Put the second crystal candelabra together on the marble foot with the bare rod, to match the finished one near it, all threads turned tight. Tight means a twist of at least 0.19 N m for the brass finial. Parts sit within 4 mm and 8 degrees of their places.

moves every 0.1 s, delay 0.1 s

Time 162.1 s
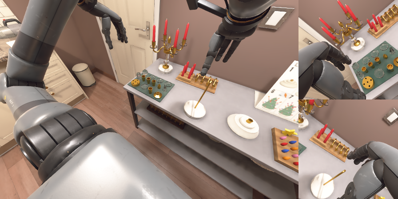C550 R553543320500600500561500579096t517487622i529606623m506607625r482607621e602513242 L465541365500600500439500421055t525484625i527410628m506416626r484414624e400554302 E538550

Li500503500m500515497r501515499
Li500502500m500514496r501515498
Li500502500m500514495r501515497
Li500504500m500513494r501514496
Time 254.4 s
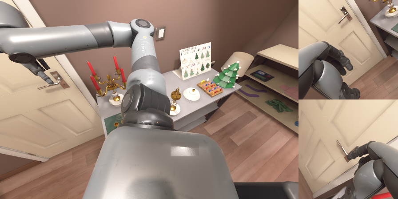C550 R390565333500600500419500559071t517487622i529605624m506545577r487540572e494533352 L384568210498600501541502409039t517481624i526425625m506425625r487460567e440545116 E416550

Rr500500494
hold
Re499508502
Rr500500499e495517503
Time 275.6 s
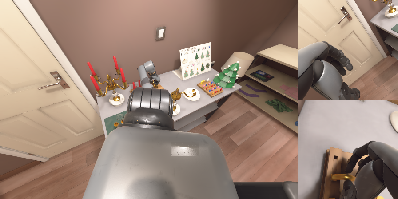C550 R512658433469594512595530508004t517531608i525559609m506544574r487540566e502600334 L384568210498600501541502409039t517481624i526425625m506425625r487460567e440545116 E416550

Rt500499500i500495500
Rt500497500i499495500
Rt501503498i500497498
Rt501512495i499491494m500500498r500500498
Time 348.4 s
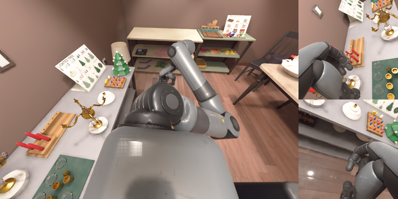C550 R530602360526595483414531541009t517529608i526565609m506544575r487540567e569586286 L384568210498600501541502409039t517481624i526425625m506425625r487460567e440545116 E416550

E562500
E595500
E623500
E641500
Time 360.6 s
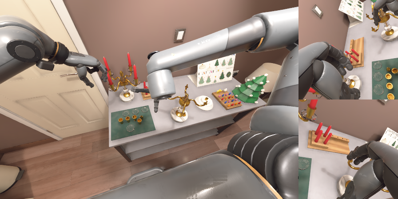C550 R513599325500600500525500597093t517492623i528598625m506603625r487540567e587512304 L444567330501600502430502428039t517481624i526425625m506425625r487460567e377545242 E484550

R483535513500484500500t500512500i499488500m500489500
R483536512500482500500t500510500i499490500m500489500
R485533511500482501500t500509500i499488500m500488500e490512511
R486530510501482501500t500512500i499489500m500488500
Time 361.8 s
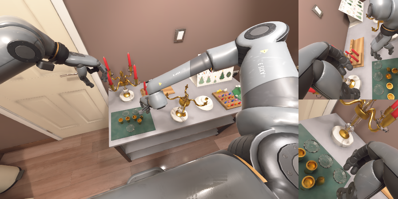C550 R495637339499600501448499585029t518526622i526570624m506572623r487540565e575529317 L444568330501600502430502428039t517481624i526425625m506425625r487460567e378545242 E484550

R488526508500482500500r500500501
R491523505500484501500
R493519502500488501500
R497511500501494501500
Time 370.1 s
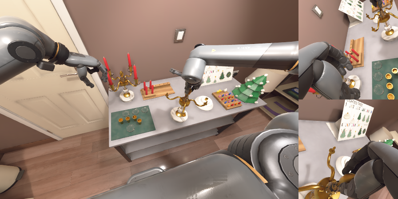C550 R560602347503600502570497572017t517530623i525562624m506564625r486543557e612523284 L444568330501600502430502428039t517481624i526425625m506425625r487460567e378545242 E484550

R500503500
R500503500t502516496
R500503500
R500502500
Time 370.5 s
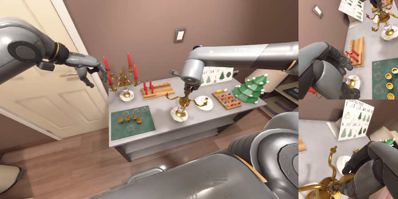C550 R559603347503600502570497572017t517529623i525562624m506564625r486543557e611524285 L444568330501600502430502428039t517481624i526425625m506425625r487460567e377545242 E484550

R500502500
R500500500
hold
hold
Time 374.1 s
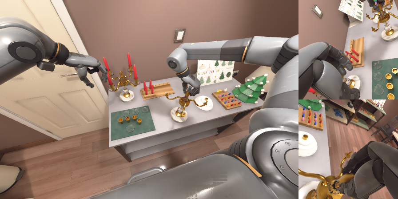C550 R561605347502600499586497449017t517530624i525562624m506564625r486543557e596530305 L444568330501600502430502428039t517481624i526425625m506425625r487460567e377545242 E484550

R501499498500554501500t502518495i499491497m500489496
R501499498500554501500t502519494e507507496
R501500498500554501500t501518494
R500499498500554500500t501517495
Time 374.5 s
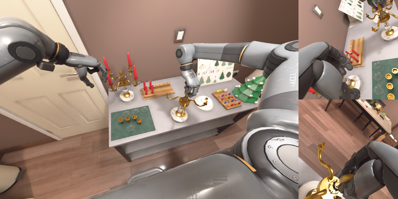C550 R561605347500600497522497402017t517530624i525561624m506564625r486543557e598534304 L444568330501600502430502428039t517481624i526425625m506425625r487460567e377545242 E484550

R500499498500554500500i499492498m500490496
R499499498500554501500t501516495
R499499498500554501500i500493498
R499499499500554500500
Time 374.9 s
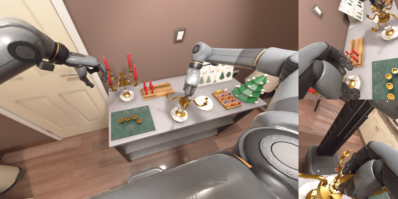C550 R561605346499600498443498418017t517530624i525561625m506564625r486543557e608534294 L444568330501600502430502428039t517481624i526425625m506425625r487460567e377545242 E484550

R498499499500554500500t501515496m500491497
R498499500501554501500t501514496i500494498
R498499500501554501500
R498500501500554500500
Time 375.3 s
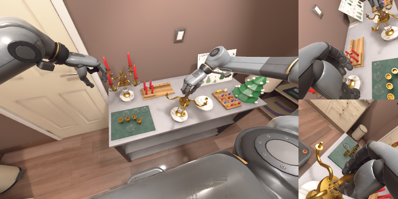C550 R561605346498600500401498485017t517529624i525561625m506564625r486543557e617529276 L444568330501600502430502428039t517481624i526425625m506425625r487460567e377545242 E484550

R498500501500554500500t501514496
R499500501500550500500
R499499502500543501500m500492497
R499499502501525501500
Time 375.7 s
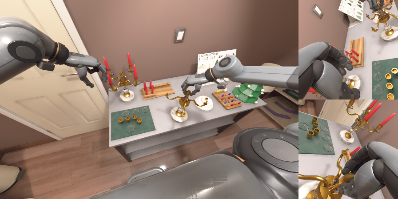C550 R560605346499600500419499558017t517529624i525561624m506564625r486543557e620524262 L444568330501600502430502428039t517481624i526425625m506425625r487460567e378545242 E484550

hold
hold
R500499502500500500500
hold
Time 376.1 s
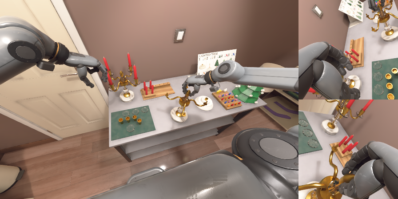C550 R560605346499600501428498570017t517529624i525561624m506564625r486543557e619523261 L444568330501600502430502428039t517481624i526425625m506425625r487460567e377545242 E484550

hold
R500500500500500500500
hold
hold
hold
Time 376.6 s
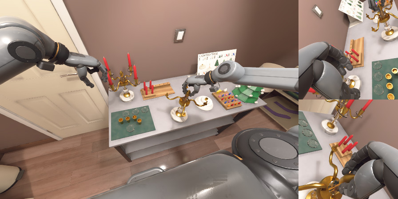C550 R560605346499600502428498570017t517529624i525561624m506564625r486543557e620523261 L444568330501600502430502428039t517481624i526425625m506425625r487460567e377545242 E484550

Rt502512497i500496499m500493497
R500500501500499500500t501505499i500498500m500497499
R500500501500498500500t500499500i500501500m500501500
R500500501500496500500i500501500
R501500501500484500500t499499500i500502500m500502500
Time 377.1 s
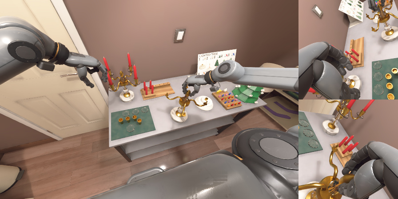C550 R560605346499600502426498567020t517527624i525562625m506565625r486543557e620523262 L444568330501600502430502428039t517481624i526425625m506425625r487460567e378545242 E484550

R501500500500470500500t500498500i500502500m500503500
R500500500500458500500t500497500i500503500m500504500
R500500501500450500500m500503500
R500500501500448500500t500499500i500503500m500501500r500499503
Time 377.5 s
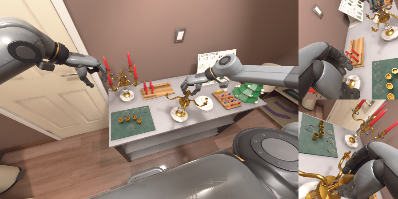C550 R560605346498600501401498515026t517524624i525565625m506569625r486543557e618527272 L444568330501600502430502428039t517481624i526425625m506425625r487460567e377545242 E484550

R500500500500447499500t500501500r500498506
R500500499500447499500i500502500r500497507
R500500499500448499500r500499506e480513540
R500501500500448499500
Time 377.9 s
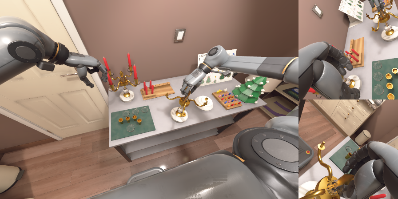C550 R561605346498600500419498441027t517524624i525568625m506569625r487540564e612534289 L444568330501600502430502428039t517481624i526425625m506425625r487460567e377545242 E484550

R499500500500447498500r500500502
R499500500500447498500
R500500500500447498500t500502499e477502525
R500500500500447498500
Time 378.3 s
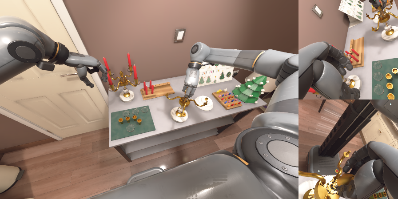C550 R561605346498600498486498401027t517525624i525568625m506568625r487540566e602537301 L444568330501600502430502428039t517481624i526425625m506425625r487460567e377545242 E484550

R500500500501447498500
R500500500501447499500
R500500500501447499500e493490504
R500500500501447498500
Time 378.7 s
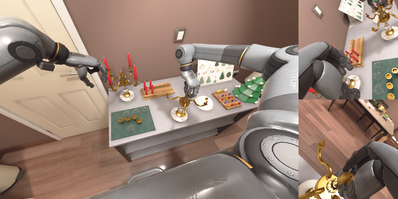C550 R561605346500600498561499421026t517526623i525568625m506568625r487540566e598534305 L444568330501600502430502428039t517481624i526425625m506425625r487460567e378545242 E484550

R500500500501447498500t500500501
R500500500501447499500r500500501
R500499500501448499500
R501499500501448499500
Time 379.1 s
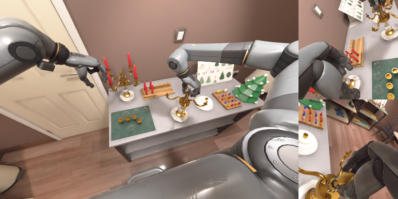C550 R561605347502600499599498488026t517526624i525568625m506568625r487540566e601530301 L444568330501600502430502428039t517481624i526425625m506425625r487460567e378545242 E484550

R500500500501448500500
R500500500501448500500
R500499499500449500500
R500499499500452500500
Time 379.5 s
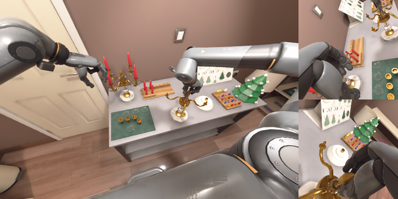C550 R560605347501600501579499562026t517526624i525568625m506568625r487540566e611527287 L444568330501600502430502428039t517481624i526425625m506425625r487460567e378545242 E484550

R500499499501459500500
R500500500501476500500
hold
R500500501500499501500
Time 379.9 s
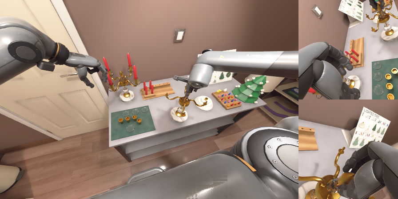C550 R560605347501600502549498587026t517526624i525568625m506568625r487540566e616525277 L444568330501600502430502428039t517481624i526425625m506425625r487460567e377545242 E484550

hold
hold
hold
hold
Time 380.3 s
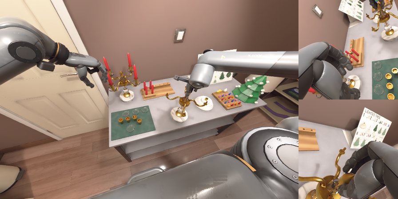C550 R560605347501600502548498587026t517526624i525568625m506568625r487540566e616525276 L444568330501600502430502428039t517481624i526425625m506425625r487460567e377545242 E484550

hold
Re498496500
hold
hold
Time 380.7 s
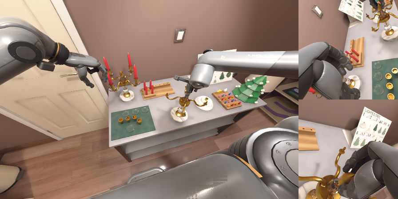C550 R560605347500600502549498587026t517526624i525568625m506568625r487540566e616524276 L444568330501600502430502428039t517481624i526425625m506425625r487460567e377545242 E484550

hold
hold
hold
Rt500506500i500495500m500495500
R500500500500501500500m500494500
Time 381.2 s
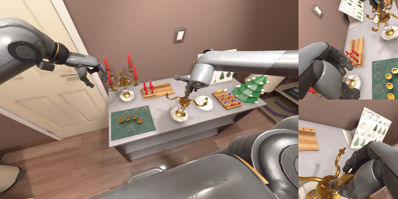C550 R560605347501600502549498587024t517527624i525567625m506568625r487540566e616524276 L444568330501600502430502428039t517481624i526425625m506425625r487460567e377545242 E484550

Ri500495500m500494500
R500500500500504500500t501509497i500497499m500498498r500500499
R500500500500516500500t501516495i500494498m500495497r500500497
R500500500500530500500
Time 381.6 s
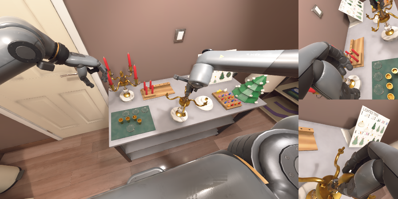C550 R560605347500600502558498581019t517530624i525565625m506564624r487540565e614524280 L444568330501600502430502428039t517481624i526425625m506425625r487460567e377545242 E484550

R501500501499542500500t502516495i499493497m500494497r500500497
R501500501499549500500t503519494i499491497m500492497r500500497
R501500501500552499500t503520493e470500539
R501500500500553500500t503523491i499489497m500491496r500500497
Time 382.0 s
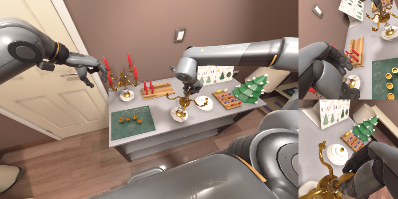C550 R561605347501600501597498525017t516530624i525564624m506564624r487540562e604524296 L444568330501600502430502428039t517481624i526425625m506425625r487460567e378545242 E484550

R502499500500553500500t503525491m500490496r500500497
R502499500499553500500i499488496
R502499499499553500500t504525491r500501498
R502499498500553501500r500501498e494509508
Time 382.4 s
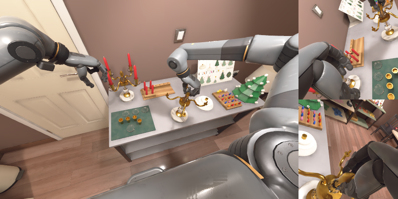C550 R561605347502600499586498448017t516530623i525564624m506564624r487541559e596528304 L444568330501600502430502428039t517481624i526425625m506425625r487460567e378545241 E484550

R502499498500553501500t504524491i499489496m500491496
R502499497500552501500r500501499
R502499497499552501500
R501499497499553501500
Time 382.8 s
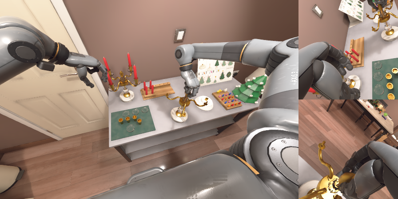C550 R561605346501600498523498403017t516530623i525564624m506563624r487542557e597532304 L444568330501600502430502428039t517481624i526425625m506425625r487460567e378545241 E484550

R501499497500553501500e517501485
R501499497500553501500t504526490m500491496r500501499
R500499496500552501500
R500499497500552501500
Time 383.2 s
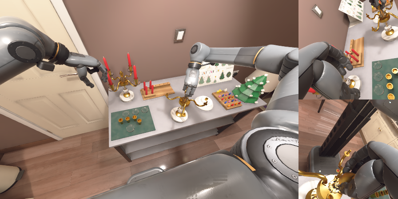C550 R561605346500600498447498415017t516530623i525563624m506564624r486543556e605532297 L444568330501600502430502428039t517481624i526425625m506425625r487460567e377545241 E484550

R500499497501553501500
R499499497501553501500
R499499497500553501500
R499499498500554501500
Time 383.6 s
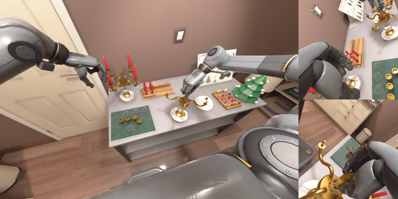C550 R561606346499600499402499478017t516531623i525564624m506564624r486543556e615530281 L444568330501600502430502428039t517481624i526425625m506425625r487460567e377545242 E484550

R498499498501553501500t506526490i499488496m500489496
R498499499501552501500
R498499499501549500500
R498499499501542500500
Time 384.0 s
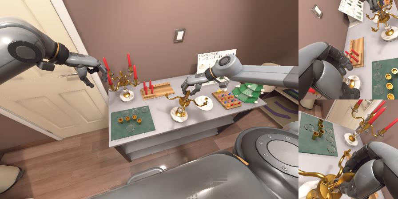C550 R561606346499600500415500552017t517531623i525564624m506564624r486543556e619525265 L444568330501600502430502428039t517481624i526425625m506425625r487460567e377545242 E484550

R499499500501525501500
R499498500
hold
hold
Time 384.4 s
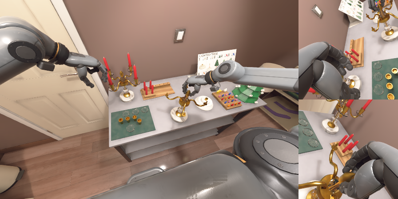C550 R561606346499600500428499570017t517531623i525564624m506564624r486543556e620524261 L444568330501600502430502428039t517481624i526425625m506425625r487460567e377545242 E484550

Rt503520493i499491497m500492497
R499499500501499500500t501507498i500497499m500497499
Rt500499500i500501500m500501500
Rt500499500i500501500
R499499500500499500500t500499500i500502500m500502500
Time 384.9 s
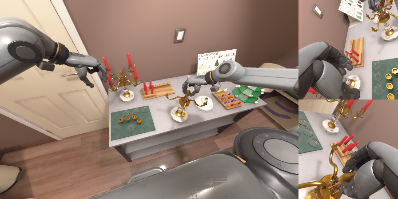C550 R561605346499600501428498569020t517529623i525565624m506565624r486543556e620524261 L444568330501600502430502428039t517481624i526425625m506425625r487460567e377545242 E484550

R499499500500498500500t500499500i500502500m500502500
Rm500502500
R500500500500497500500i500499500m500501500
R500500500500484499500t501500499
